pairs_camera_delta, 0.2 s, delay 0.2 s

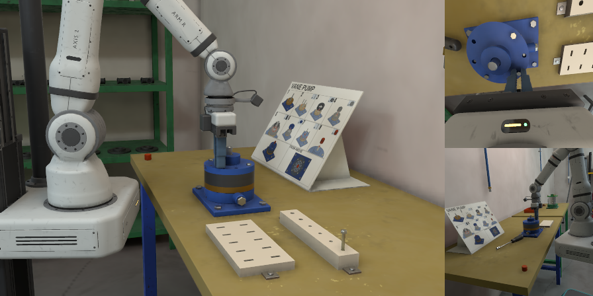R -6 33 1100, 0 98 20, 27 20 -94, 9. Base. Camera 368, 0 -98 -20

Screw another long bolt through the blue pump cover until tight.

position x=+0 y=-1 z=+0 rotation rx=+0.0 ry=-1.9 rz=-0.4 grip=+10 | base forward=+0 left=+0 turn_left=+0.0
